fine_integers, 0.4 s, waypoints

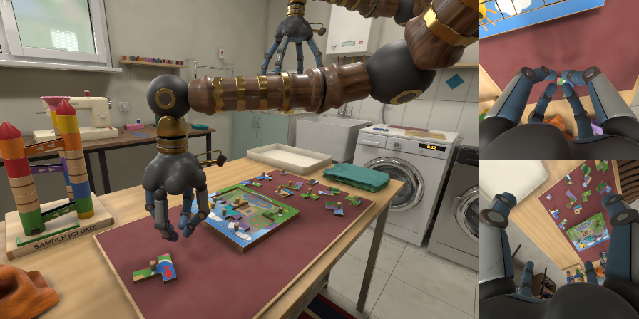R 600 -399 440, 0 0 -100, 0 100 0, 195, tips 0 -110 179, 109 0 179, 0 109 179, -109 0 179. L 613 156 82, 0 0 -100, -94 -35 0, 22, tips 0 21 179, 21 0 179, 0 -21 179, -21 0 179. Camera 261 460 388, 51 -80 -30, -84 -54 3
59976,-39867,43987,5,31380,-25,19540,0,-10957,17894,10937,2,17900,1,10938,17899,-10938,2,17899,61265,15553,8199,25789,-17936,46,2168,0,2050,17872,2095,21,17856,-28,-2078,17856,-2077,30,17875

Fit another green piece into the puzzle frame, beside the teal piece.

59930,-39926,43999,5,31393,-31,19540,0,-10955,17894,10935,2,17900,1,10935,17900,-10935,2,17900,61172,22376,6463,25063,-18913,64,2175,0,2006,17874,2137,20,17912,-29,-2140,17912,-2091,30,17874
